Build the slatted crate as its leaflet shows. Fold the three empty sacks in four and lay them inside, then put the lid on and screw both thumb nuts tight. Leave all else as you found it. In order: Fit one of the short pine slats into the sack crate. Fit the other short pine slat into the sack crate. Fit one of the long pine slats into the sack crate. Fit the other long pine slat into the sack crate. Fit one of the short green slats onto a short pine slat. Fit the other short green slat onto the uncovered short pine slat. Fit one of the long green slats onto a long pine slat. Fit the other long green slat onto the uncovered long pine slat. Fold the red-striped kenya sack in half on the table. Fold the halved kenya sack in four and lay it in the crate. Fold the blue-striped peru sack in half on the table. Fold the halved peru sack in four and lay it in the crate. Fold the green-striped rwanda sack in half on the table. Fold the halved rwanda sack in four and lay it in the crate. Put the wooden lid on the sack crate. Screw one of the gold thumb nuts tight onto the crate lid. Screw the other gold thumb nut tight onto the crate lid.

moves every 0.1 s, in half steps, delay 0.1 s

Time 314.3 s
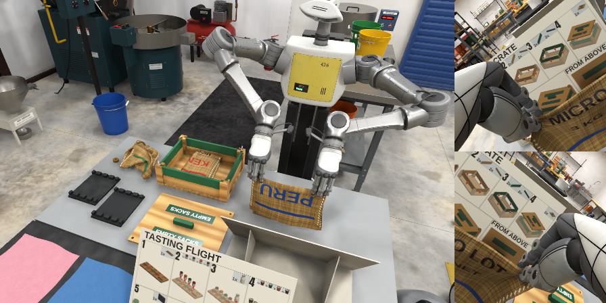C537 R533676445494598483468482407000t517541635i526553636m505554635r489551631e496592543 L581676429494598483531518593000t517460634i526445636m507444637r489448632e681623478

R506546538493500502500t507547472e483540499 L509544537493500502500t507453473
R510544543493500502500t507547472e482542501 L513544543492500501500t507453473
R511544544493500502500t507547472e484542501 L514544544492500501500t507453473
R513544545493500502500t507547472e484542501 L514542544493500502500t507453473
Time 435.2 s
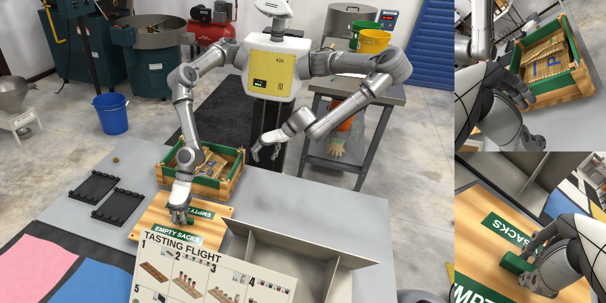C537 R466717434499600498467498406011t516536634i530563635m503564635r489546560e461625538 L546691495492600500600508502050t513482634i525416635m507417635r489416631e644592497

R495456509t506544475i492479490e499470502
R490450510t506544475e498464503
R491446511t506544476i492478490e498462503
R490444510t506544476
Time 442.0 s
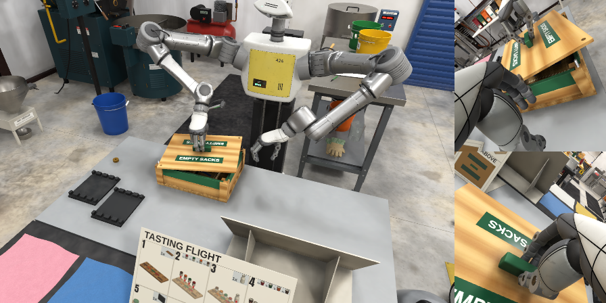C537 R479690509502600493475493403011t516536634i522564635m507564636r489546560e421598584 L545691495492600500600508502050t513482634i525416635m507417635r489416631e645592497

R502498501498496499500t503544476i500478490
Rt503543476i497479491
Rt503544476i495481492
R500496503500498500500t503544476i494483493
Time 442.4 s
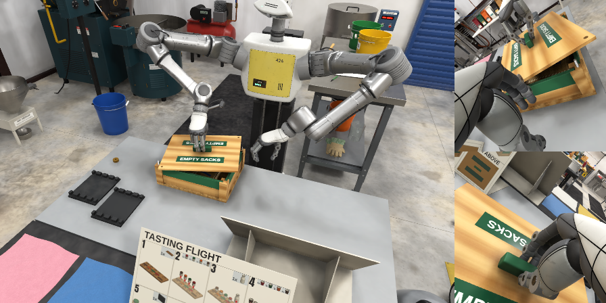C537 R479691509503600492478493403011t516536634i529562635m509565636r489546560e421599585 L545691495492600500600508502050t513482634i525416635m507417635r489416631e645592497

Rt503544476
Rt503543476i496480491
Rt503543477
Rt503543476
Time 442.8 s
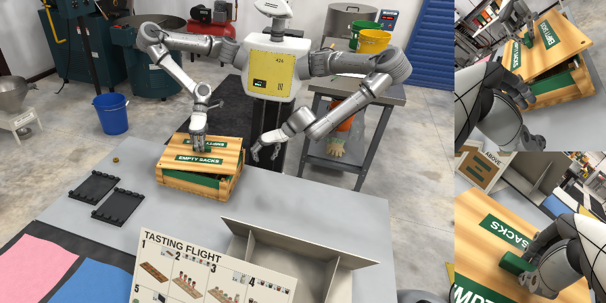C537 R479691509503600492479493403011t516536634i526564635m509564636r489546560e421599586 L545691495492600500600508502050t513482634i525416635m507417635r489416631e645592497

Rt503543477
Rt503543477
Rt503543477
Rt503543477
Rt503543477i495481492
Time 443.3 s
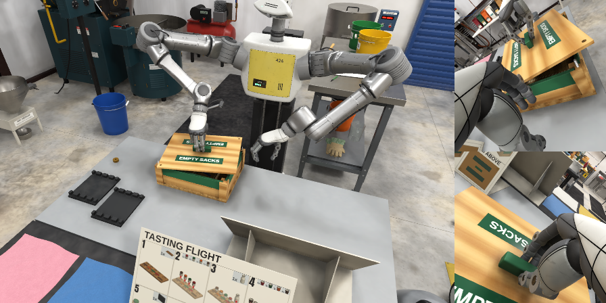C537 R479691509503600492479493403011t516536634i527563635m509564636r489546560e421599586 L545691495492600500600508502050t513482634i525416635m507417635r489416631e645592497

Rt504543477
Rt504543476
Rt504543477i497479491m497477487
Rt504543477
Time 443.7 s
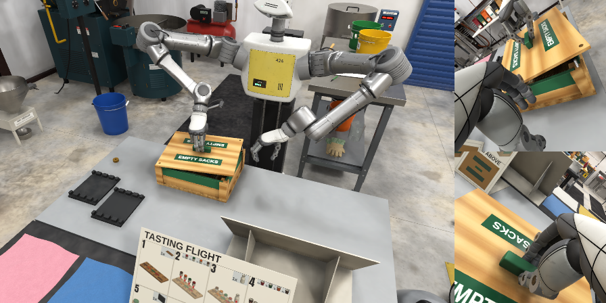C537 R479691509503600492479493403011t516537634i524564635m508564635r489546560e421599586 L545691495492600500600508502050t513482634i525416635m507417635r489416631e645592497

Rt503543477
Rt503543477
Rt503543476i499478490
Rt503543476
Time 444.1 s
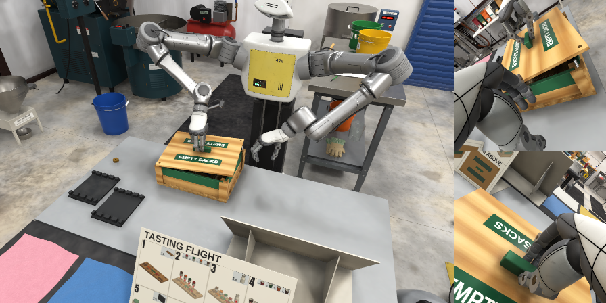C537 R479691509503600492479493402011t516536634i523564635m506564635r489546560e421599586 L545691495492600500600508502050t513482634i525416635m507417635r489416631e645592497

Rt503543477
Rt503543477i497479491
Rt503543476i497480491
Rt501538481i497483493m500481489
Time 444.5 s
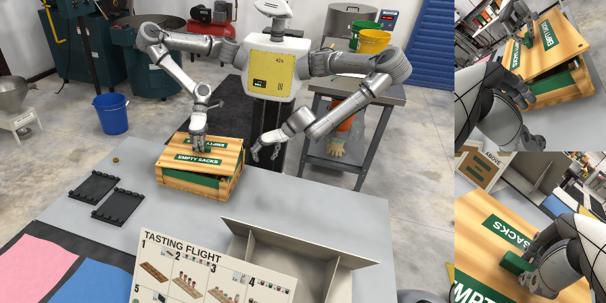C537 R479691509503600492479493403011t516536634i526564635m506564635r489546560e421599586 L545691495492600500600508502050t513482634i525416635m507417635r489416631e644592497

R502496501500502500500t500534485i497486495m500483491
R502496501500504500500t499530487i496488496m498484492
R502496501499504502500t499528488i497490496
R502494504499506502500t499526489i497490496m497484492
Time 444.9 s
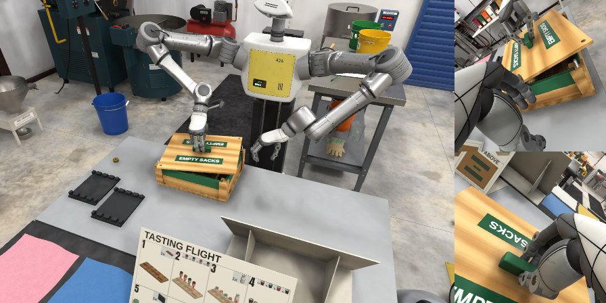C537 R479691509503600492477493403012t516536634i527564636m507565636r489546560e421599585 L545691495492600500600508502050t513482634i525416635m507417635r489416631e644592497

R500496503499506502500t499524491m499486493
R500496503500506500500t498524491m500486493
R500496503500508500500t498523492i498490497
R502496501499508502500t498524491i498491497m500487494
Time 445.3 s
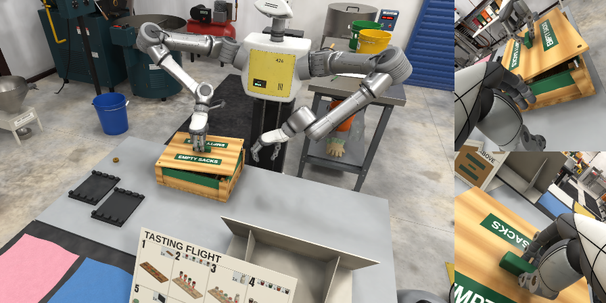C537 R479690509502600492473493404012t516536634i526564635m506565636r489546560e421599584 L545691495492600500600508502050t513482634i525416635m507417635r489416631e645592497

R502496501499506502500t498523491
R500496503499506502500t498523491i499492497
R500496503500508500500t498523492e506494489
Rt498523492e509494489
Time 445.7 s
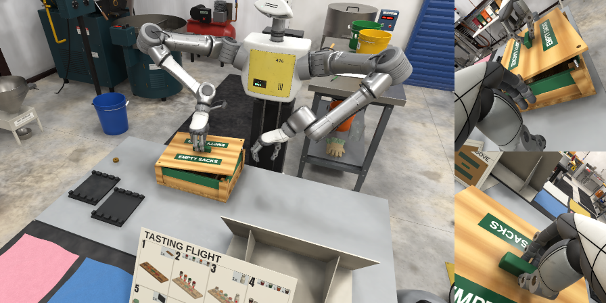C537 R479690509501600491469492405012t516535634i526563635m507565636r489546560e422600583 L545691495492600500600508502050t513482634i525416635m507417635r489416631e645592497

R500496503499504502500t498523492i498493498
Rt498523492
R499496502500502500500t498523492
Rt498523492
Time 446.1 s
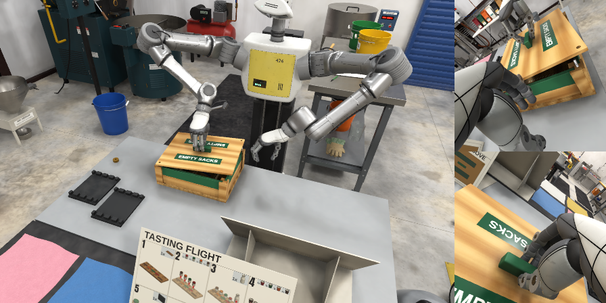C537 R479690509500600491467491406013t516535634i526564635m507565636r489546560e422599582 L545691495492600500600508502050t513482634i525416635m507417635r489416631e645592497

Rt498523492
Rt498523492
Rt498523492
Rt498523492
Rt498523492
Rt498523491
Rt498523491
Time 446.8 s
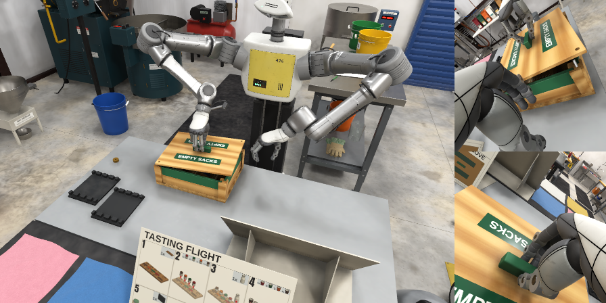C537 R479690509501600491466492406013t516535634i526564635m507565636r489546560e422599582 L545691495492600500600508502050t513482634i525416635m507417635r489416631e645592497

Rt498523491
Rt498523492
R500496503t498523492
R500494503t498523492
R500492503t498523492
R500490503t498523491
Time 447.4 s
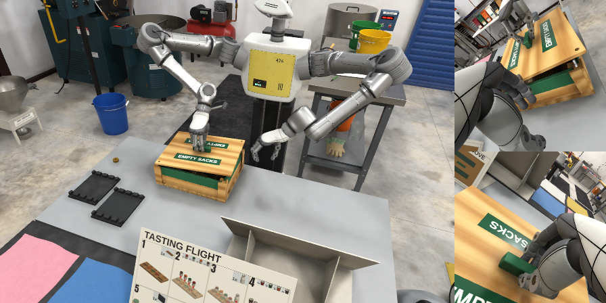C537 R479690509501600491466492406013t516535634i526564635m507565636r489546560e422599582 L545691495492600500600508502050t513482634i525416635m507417635r489416631e645592497

R500488503t498523491
Rt498523491
R502492501t498522492i499492497
Rt498522492i498490496
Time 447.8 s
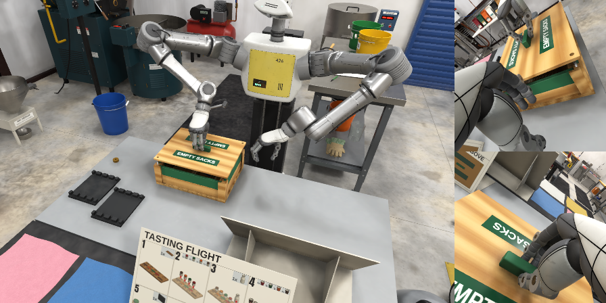C537 R479689509501600491466492406012t516536634i526565636m507564636r489546560e422598582 L545691495492600500600508502050t513482634i525416635m507417635r489416631e644592497

Rt498522492
Rt498522492i498491497
Rt498522492
Rt498522492
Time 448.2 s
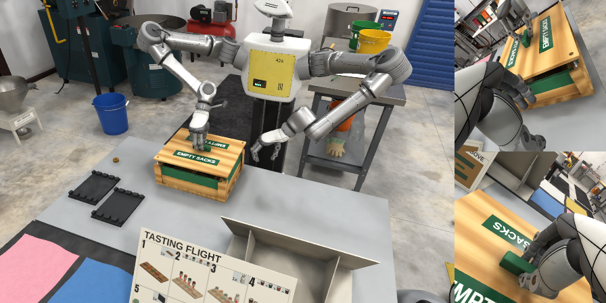C537 R479688509501600491466492406012t516536634i526565635m507564636r489546560e423598582 L545691495492600500600508502050t513482634i525416635m507417635r489416631e645592497

Rt498522492
Rt498522492
Rt498522492
Rt498522492
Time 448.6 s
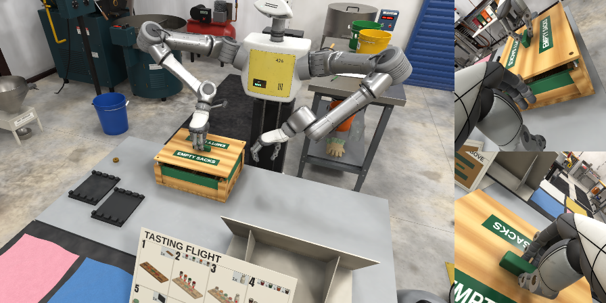C537 R479688509501600491466492406012t516536634i526565635m507565636r489546560e423598582 L545691495492600500600508502050t513482634i525416635m507417635r489416631e645592497

Rt498522492
Rt498522492
Rt498522492
Rt498522492
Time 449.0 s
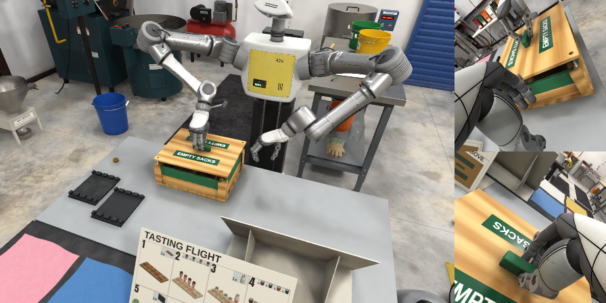C537 R479688509501600491466492406012t516536634i526565635m507565636r489546560e423598582 L545691495492600500600508502050t513482634i525416635m507417635r489416631e645592497

Rt498522492
Rt498522492
Rt498522492
Rt498522492
Rt498522492
Rt498522492
Rt498522492
Rt498522492
Rt498522492
Rt498522492
R500498503t498522492
R499500504t498522492
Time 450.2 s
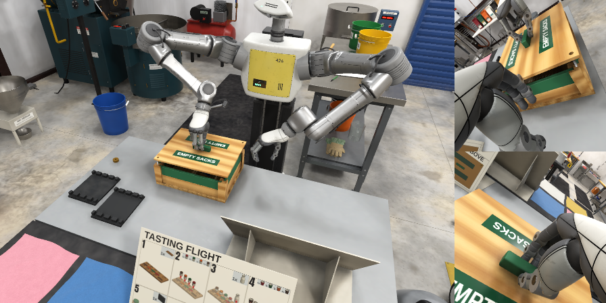C537 R479688509501600491466492406012t516536634i526565635m507565636r489546560e423598582 L545691495492600500600508502050t513482634i525416635m507417635r489416631e645592497

R498500503t498522492
R498502503t498522492
R499502502499502502500t498522492
R499502502t498522492
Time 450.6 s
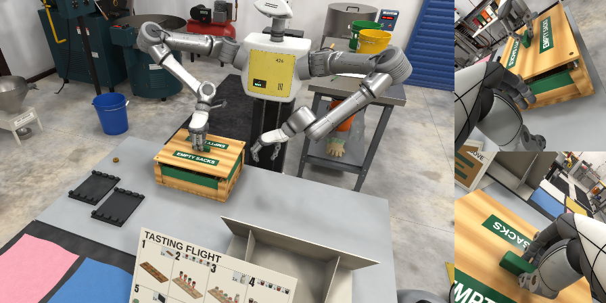C537 R478689509501600491466492406012t516536634i526565635m507565636r489546560e422598582 L545691495492600500600508502050t513482634i525416635m507417635r489416631e645592497

R498502503t498522492
R499502504t498522492
R500500503t498522492
Rt498522492
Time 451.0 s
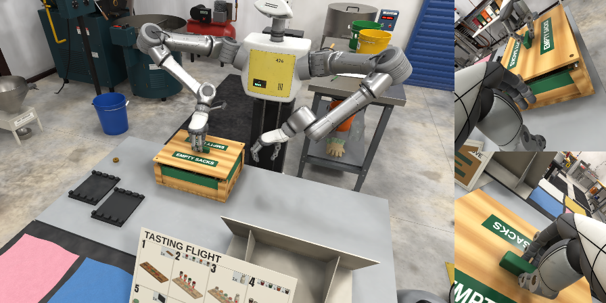C537 R478690509500600491465491407012t516536634i526565635m507565636r489546560e422600582 L545691495492600500600508502050t513482634i525416635m507417635r489416631e645592497

Rt498522492
Rt498522492
R500496503t498522492
Rt498522492
Rt498522492
Rt497522492
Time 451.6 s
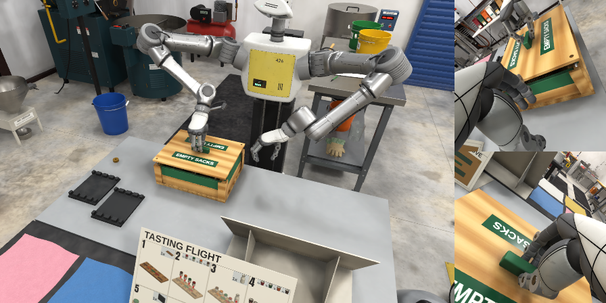C537 R477691509500600491465491407012t516536634i526565636m507565636r489546560e422600582 L545691495492600500600508502050t513482634i525416635m507417635r489416631e645592497

Rt497522492
Rt497522492
R502498501t497522492
R502502501t497522492
Rt497522492
R502502504t497522492
R502502504t497522492
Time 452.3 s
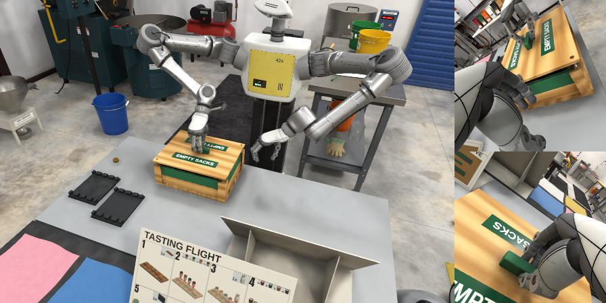C537 R477692509500600491465491407012t516536634i526565635m507565636r489546560e422600582 L545691495492600500600508502050t513482634i525416635m507417635r489416631e645592497

R500504503t497522492
R502502501t497522492
Rt497522492
Rt497522492
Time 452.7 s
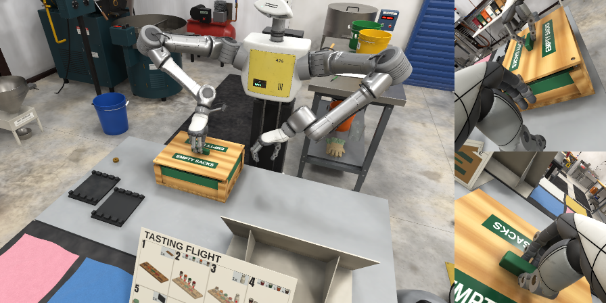C537 R478693509500600491465491407012t516536634i526565635m507564636r489546560e422601581 L545691495492600500600508502050t513482634i525416635m507417635r489416631e645592497

Rt497522492
Rt497522492
Rt497522492
Rt497522492
R500498503t497522492
Rt497522492
R500500503t497522492
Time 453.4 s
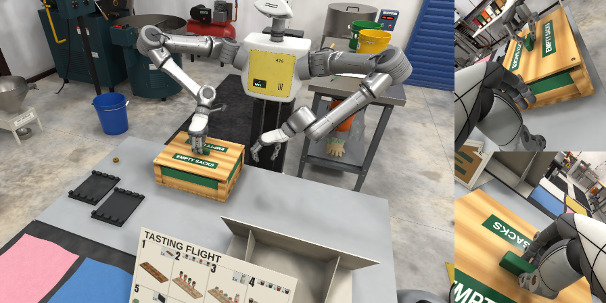C537 R478693509500600491465491407012t516536634i526565635m507564636r489546560e422602581 L545691495492600500600508502050t513482634i525416635m507417635r489416631e645592497

R502504501t497522492
R502506501t497522492
R502506501t497522492
R502506501t497521492
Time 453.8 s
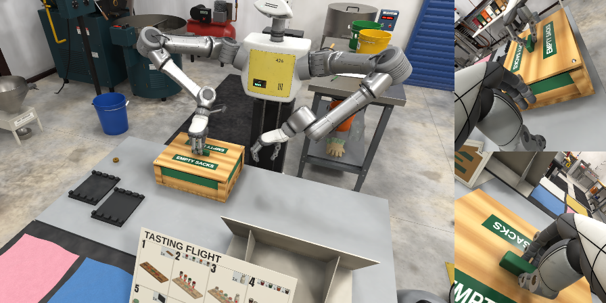C537 R478695509500600491465491407012t516536634i526565635m507565636r489546560e422603581 L545691495492600500600508502050t513482634i525416635m507417635r489416631e645592497

R500506503t497521492e509502489
R500506503t497522492e503500492
R502504501t497522492
R500504503t497522492
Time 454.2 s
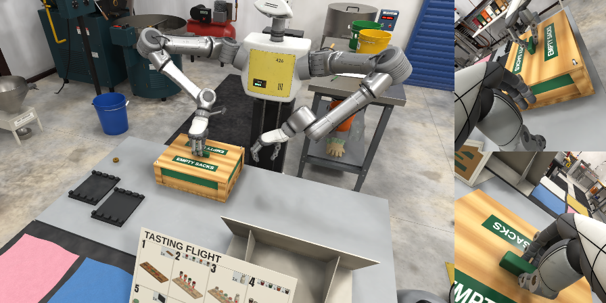C537 R477697509500600491465491407012t516536634i526565635m507564636r489546560e422603580 L545691495492600500600508502050t513482634i525416635m507417635r489416631e644592497

R500504503t497522492
Rt497521492
Rt497521492
Rt497521492
Rt497521492
Rt497522492
R500506503t498511497i499495499m500494498
R500504503502500501500t500500501i500499500m500499500
Rt500499500i500501500m500501500
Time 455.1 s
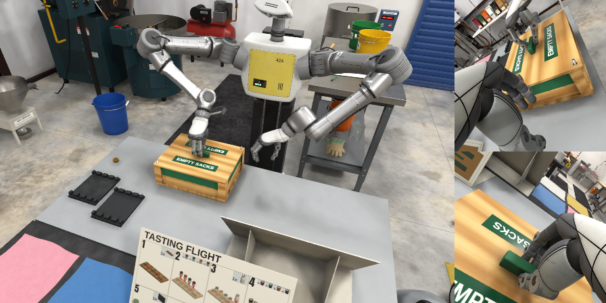C537 R478697509500600490465491407013t516536634i526565636m507564635r489546560e422604580 L545691495492600500600508502050t513482634i525416635m507417635r489416631e644592497

hold
Rt500500499i500501499m500501499
Rt500499500i500501500m500501500
Rt499495500i500506500m500505500
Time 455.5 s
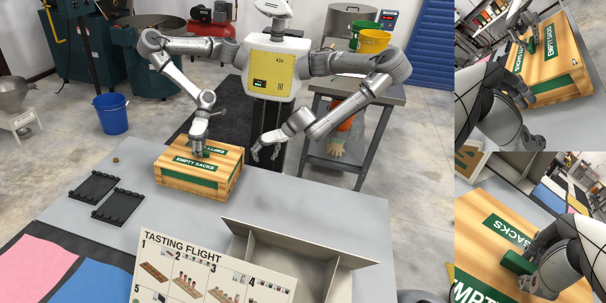C537 R477697509499600491465492407017t516534634i526566635m507567635r489546560e422604579 L545691495492600500600508502050t513482634i525416635m507417635r489416631e644592497

Rt498490500i500509500m500510500r500498505
Rt498486500i500511500m500511500r500499506
Rt497482500i500511500m500511500r500499507
Rt497483499i500509500m500508500r500499506
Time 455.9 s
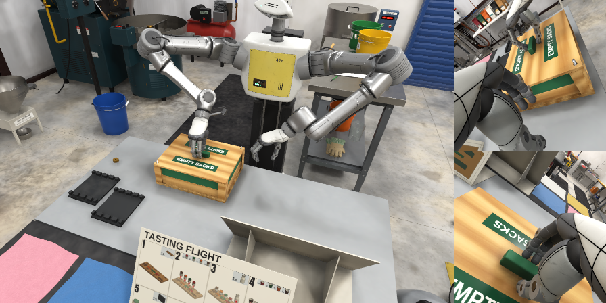C537 R477697509499600491465492407036t514524634i526577636m507577635r489545565e422604579 L545691495492600500600508502050t513482634i525416635m507417635r489416631e644592497

Rt498485499r500499505
Rr500499503
Rt499495500
Rt500498501
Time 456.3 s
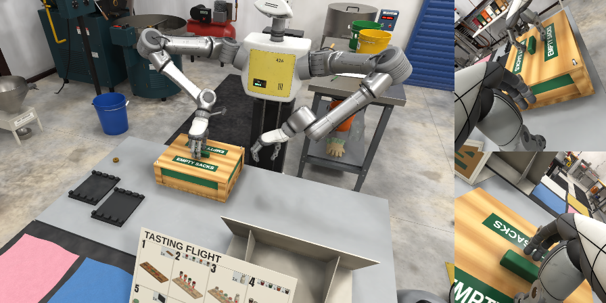C537 R477697509499600491465492407058t512510633i526584635m507583635r489544571e422604579 L545691495492600500600508502050t513482634i525416635m507417635r489416631e644592497

Rt500500501
Rt500502501
Rt500503501
Rt501504500
Rt501505500
Rt501505500
Rt501505500
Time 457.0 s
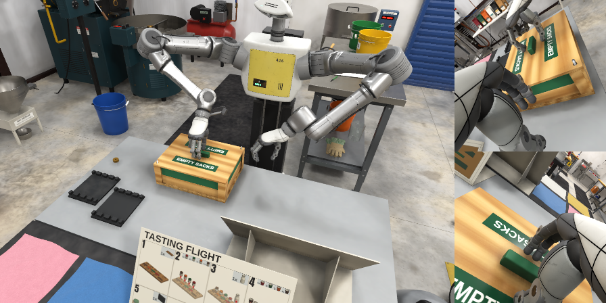C537 R478697509500600492465492407055t512513634i526584635m507583635r489543571e422604579 L545691495492600500600508502050t513482634i525416635m507417635r489416631e644592497

Rt501506500
Rt501506500
Rt501505500
Rt501505500
hold
R500498500
hold
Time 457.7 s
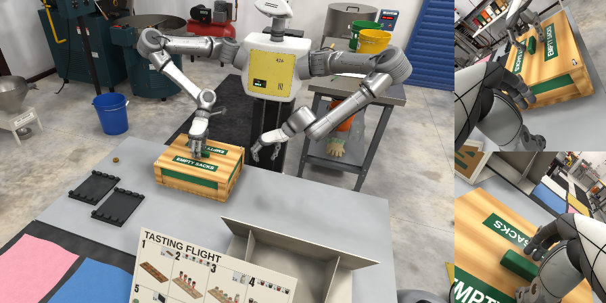C537 R478697509500600492465492407050t513518634i526584635m507583635r489543571e422604579 L545691495492600500600508502050t513482634i525416635m507417635r489416631e644592497

Rt500501500
Rt500499500
R502496504t500498500
hold
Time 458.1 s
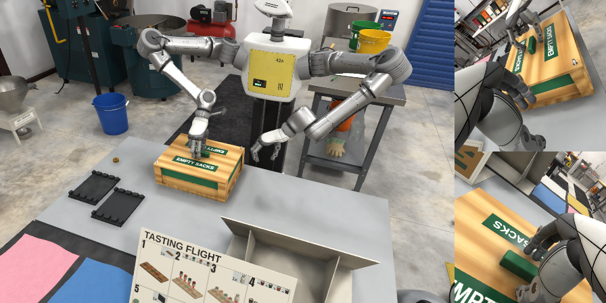C537 R477697509499600491465492407048t514520634i526584635m507583635r489543571e422604579 L545691495492600500600508502050t513482634i525416635m507417635r489416631e644592497

hold
hold
R502490501t500499500m500501500
R502480501
R500466503
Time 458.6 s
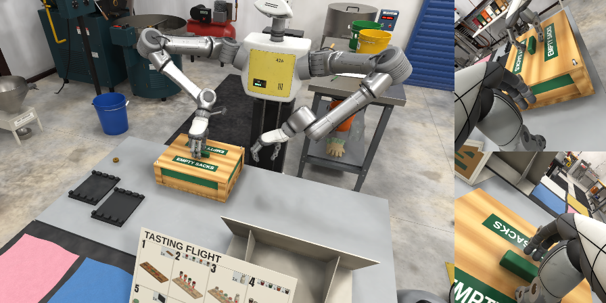C537 R478696509499600491465491407050t513518634i526584635m507584635r489543571e422603580 L545691495492600500600508502050t513482634i525416635m507417635r489416631e644592497

R499454502
R493448502e501462521
R484452505500498500500e498462532
R459466511502494501500e487472553
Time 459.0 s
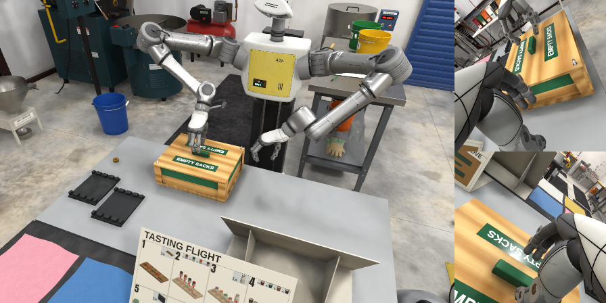C537 R477688509499600491465491407050t513517634i526584635m507584635r489543571e422597583 L545691495492600500600508502050t513482634i525416635m507417635r489416631e644592497

R432480516503490500500e478486574
R413492521503488500500
R403496524504486501500
R399498523504486501500
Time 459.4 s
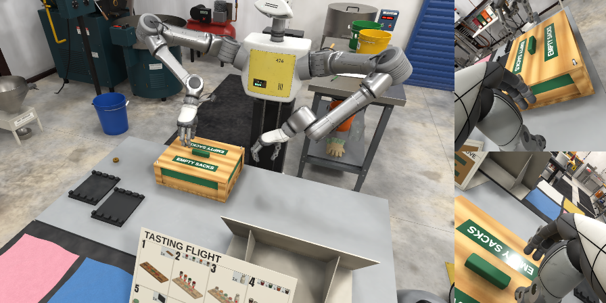C537 R464683512500600493471493404050t513517634i526584635m507584635r489543571e418593599 L545691495492600500600508502050t513482634i525416635m507417635r489416631e645592497

R399498523504486501500e485508582
R402498522504486501500e487510576
R402498522504486501500e492512562
R402498522504486501500e495510552
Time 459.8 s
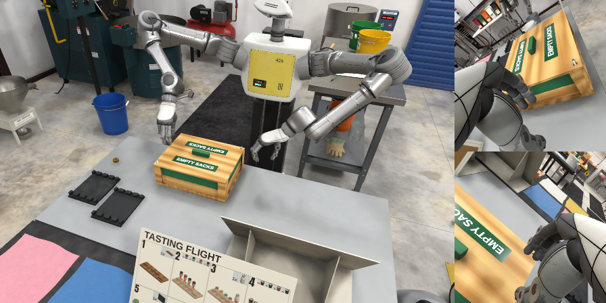C537 R443683517500600496482496402050t513517634i526584635m507584635r489543571e414595617 L545691495492600500600508502050t513482634i525416635m507417635r489416631e645592497

R402500522504486501500e499504537
R403504521503486502500e499504527
R407512519502486501500
R411524520502486501500
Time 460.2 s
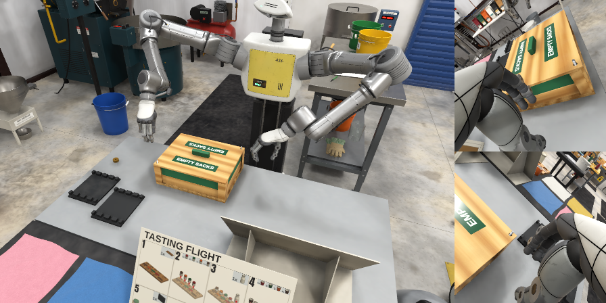C537 R422684521501600499492499400050t513517634i526584635m507584635r489543571e414596627 L545691495492600500600508502050t513482634i525416635m507417635r489416631e645592497

R417530516500486503500e497508488
R419536516500486503500
R420540519499486502500
R418538518499486502500
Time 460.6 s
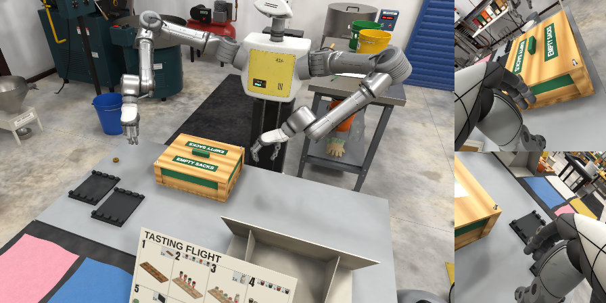C537 R403691525501600500502500400050t513517634i526584635m507584635r489543571e413597626 L545691495492600500600508502050t513482634i525416635m507417635r489416631e645592497

R420540519500484503500
R422540516499484502500
R427540516500486500500
R439540513500488500500
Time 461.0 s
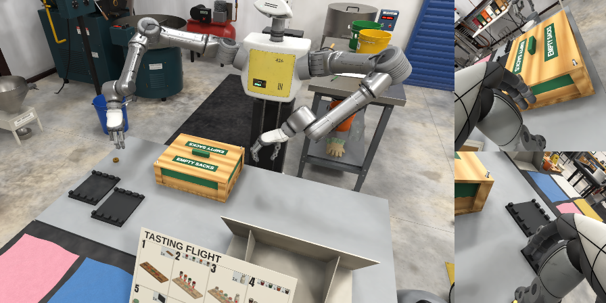C537 R385700528500600498513498401050t513517634i526584635m507584635r489543571e411605622 L545691495492600500600508502050t513482634i525416635m507417635r489416631e644592497

R454540510499492502500
R475538506499496502500
R491536505
R498528503
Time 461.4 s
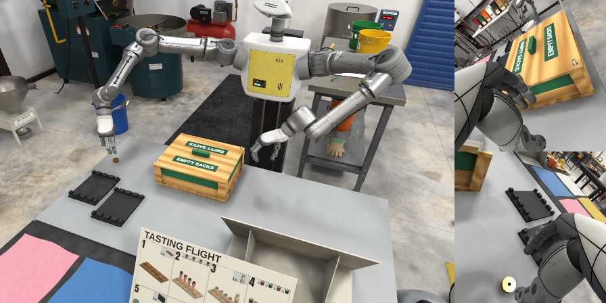C537 R375708530501600498519498402050t513517634i526584635m507584635r489543571e410615617 L545691495492600500600508502050t513482634i525416635m507417635r489416631e645592497

R500518503e500510480
Re501502486
R502498501
hold
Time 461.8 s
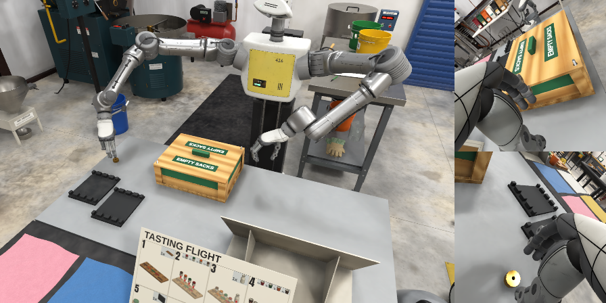C537 R374713530501600498519498402050t513517634i526584635m507584635r489543571e410617615 L545691495492600500600508502050t513482634i525416635m507417635r489416631e645592497

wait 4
R504496501
hold
hold
hold
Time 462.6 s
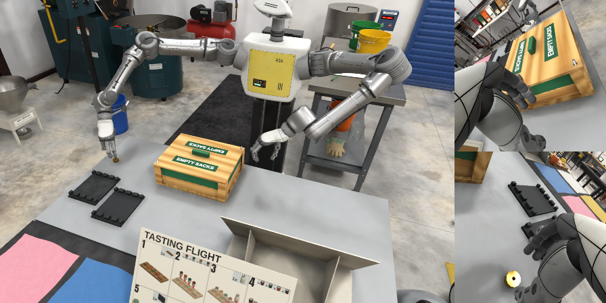C537 R374713530500600498519498402050t513517634i526584635m507584635r489543571e410617615 L545691495492600500600508502050t513482634i525416635m507417635r489416631e645592497

R502500501
R502504501
R503512500
R504518501
R504522501e498528493
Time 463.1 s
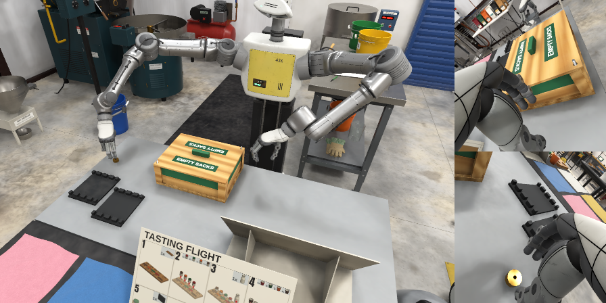C537 R374716530501600498519498402050t513517634i526584635m507584635r489543571e410618615 L545691495492600500600508502050t513482634i525416635m507417635r489416631e645592497

R502522501e500530497
R500524503
R502524501
R504524501
